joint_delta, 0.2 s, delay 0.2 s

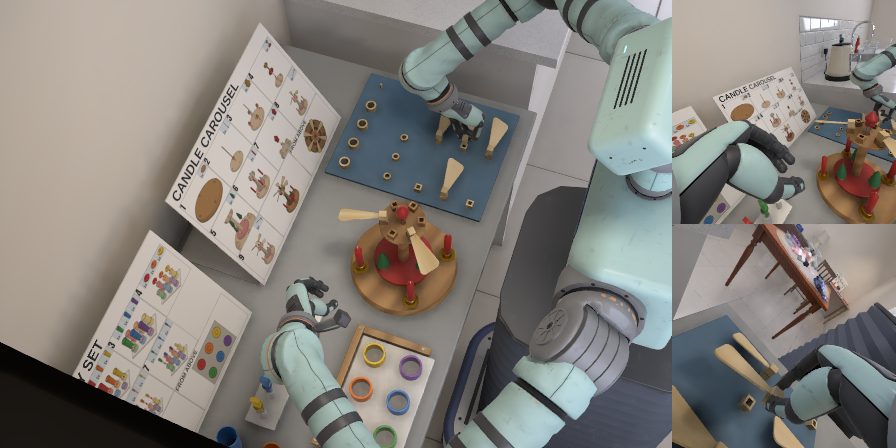R joints 49 58 -76 88 133 -107 -109, 328 -297 869, 1 6 -100, -100 4 0, 1, tips 13 29 104, 14 49 105, 6 37 56. L joints 35 68 -36 106 125 -60 21, 424 197 1069, -34 -51 -79, -84 55 1, 16, tips 13 -25 105, 18 -54 105, 3 -53 105. Torso joints 365. Base. Camera 105 699 2453, 23 -41 -89, -93 -35 -8

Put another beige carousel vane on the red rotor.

R596512485661583516710499t501511496i501489496m500500497 L500500500499500500500501i500501500m500500500 B500500500
